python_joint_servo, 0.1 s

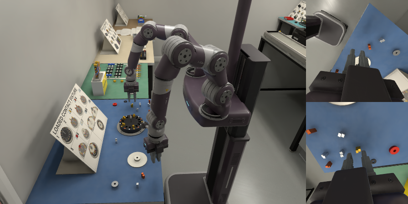R joints 12 44 28 87 0 20 -103, 450 -274 62, 0 0 -100, 100 0 0, 26. L joints 22 21 36 114 0 9 87, 327 299 122, 0 0 -100, 94 34 0, 14. Torso joints 838. Base. Camera 374 963 877, -4 -83 -56, -100 5 0
right.servo_j([0.218, 0.776, 0.491, 1.527, 0.006, 0.349, -1.796])
right.gripper.move(0.026)
left.servo_j([0.392, 0.360, 0.636, 1.984, -0.001, 0.156, 1.526])
left.gripper.move(0.014)
torso.move(0.838)
base.move(0.000, 0.000, 0.000)

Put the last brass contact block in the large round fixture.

right.servo_j([0.217, 0.798, 0.492, 1.511, 0.004, 0.342, -1.792])
left.servo_j([0.391, 0.361, 0.635, 1.983, -0.002, 0.157, 1.528])
